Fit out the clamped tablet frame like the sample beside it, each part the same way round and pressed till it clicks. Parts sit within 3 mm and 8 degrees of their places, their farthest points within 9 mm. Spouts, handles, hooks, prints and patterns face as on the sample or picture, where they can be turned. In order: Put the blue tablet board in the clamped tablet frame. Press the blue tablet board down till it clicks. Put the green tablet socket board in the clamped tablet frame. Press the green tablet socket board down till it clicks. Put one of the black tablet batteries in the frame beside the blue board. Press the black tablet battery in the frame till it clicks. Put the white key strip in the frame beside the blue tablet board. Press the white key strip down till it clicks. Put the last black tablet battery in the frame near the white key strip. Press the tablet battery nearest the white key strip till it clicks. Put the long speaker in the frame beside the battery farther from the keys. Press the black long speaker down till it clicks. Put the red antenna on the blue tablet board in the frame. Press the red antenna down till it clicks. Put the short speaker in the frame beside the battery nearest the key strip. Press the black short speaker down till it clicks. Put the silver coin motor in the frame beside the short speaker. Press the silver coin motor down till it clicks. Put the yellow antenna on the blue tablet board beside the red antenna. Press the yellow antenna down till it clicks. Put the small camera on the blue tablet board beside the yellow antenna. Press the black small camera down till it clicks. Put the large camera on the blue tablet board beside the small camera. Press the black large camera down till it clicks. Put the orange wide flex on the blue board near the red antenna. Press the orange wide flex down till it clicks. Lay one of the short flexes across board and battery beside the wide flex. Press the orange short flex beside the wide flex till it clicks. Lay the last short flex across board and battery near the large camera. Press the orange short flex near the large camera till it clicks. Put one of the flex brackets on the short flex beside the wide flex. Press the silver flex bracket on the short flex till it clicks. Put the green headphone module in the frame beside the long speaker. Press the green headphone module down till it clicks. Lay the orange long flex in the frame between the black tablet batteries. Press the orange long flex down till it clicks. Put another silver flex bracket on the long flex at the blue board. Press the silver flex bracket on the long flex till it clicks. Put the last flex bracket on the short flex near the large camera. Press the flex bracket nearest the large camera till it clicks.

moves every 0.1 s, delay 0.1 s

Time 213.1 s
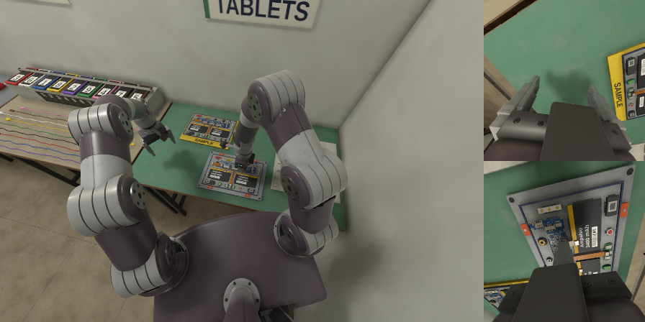C559 R497675348500600500476500403000e511556320 L404665370500600500575500566094e423569314

R502511497
hold
hold
hold
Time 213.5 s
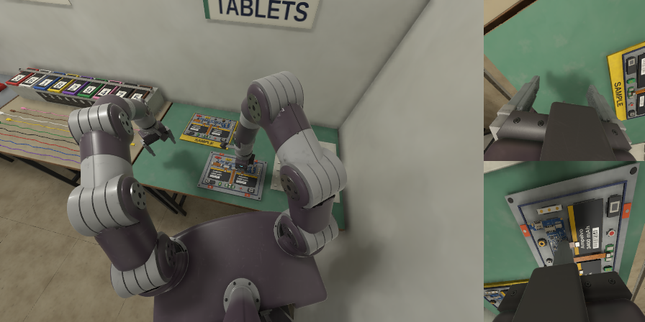C558 R497676349500600501476501403000e511557322 L404665370500600500575500566094e423569315

hold
R502506497
R501502498
R501497498
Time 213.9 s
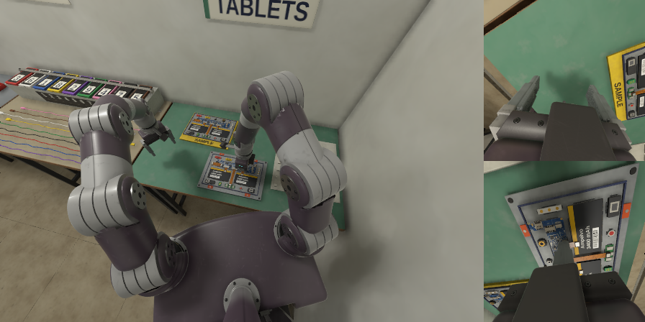C559 R497675349500600500476500403000e511556321 L404665370500600500575500566094e423569315

R501491498
R500484499
R500480499500500500540
R500474499500500500540
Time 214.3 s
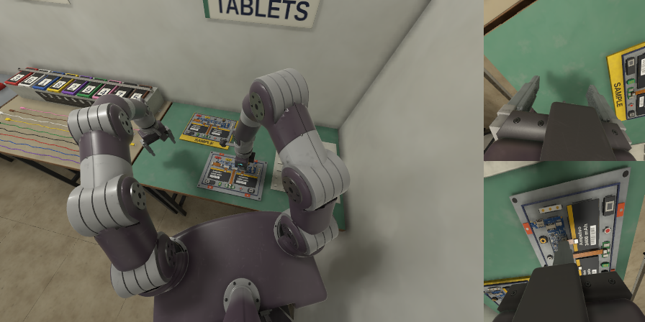C559 R497671348500600500476500403000e512554319 L404664370500600500575500566094e423569314

R501469500500500500540
R501467500500500500540
R500470500500500500540
R500477499500500500516
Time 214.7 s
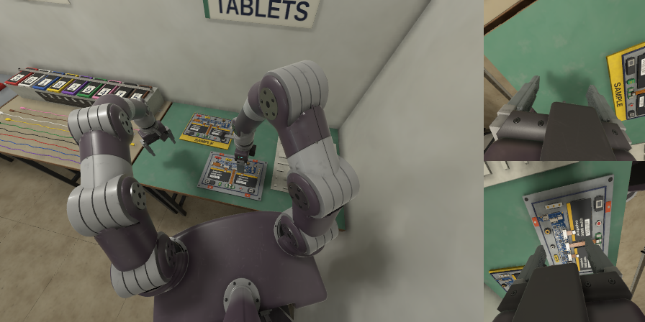C559 R497658348500600500476500403090e515547312 L404664370500600500575500566094e423569314

R501484499
R501491499
hold
R500499500
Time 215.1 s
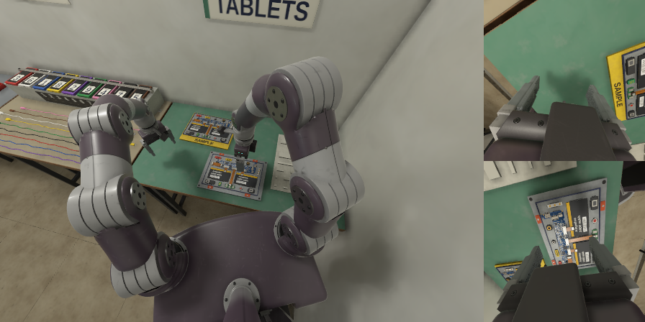C559 R497653348500600500476500403094e518543308 L404664370500600500575500566094e423569314

hold
hold
hold
hold
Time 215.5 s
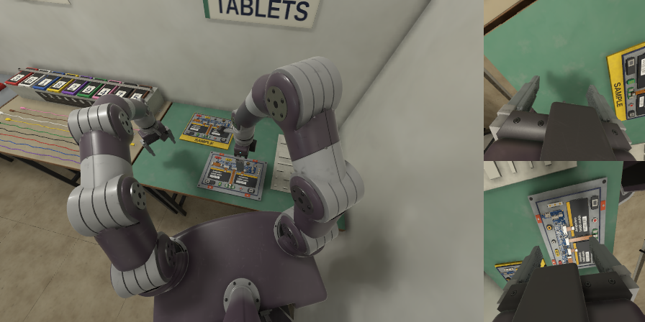C559 R497653348500600500476500403094e517543308 L404665370500600500575500566094e423569314

hold
hold
hold
hold
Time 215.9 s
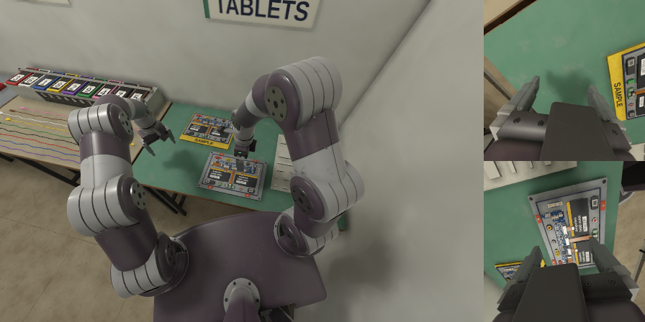C559 R497653348500600500476500403094e517543308 L404664370500600500575500566094e423569314

done
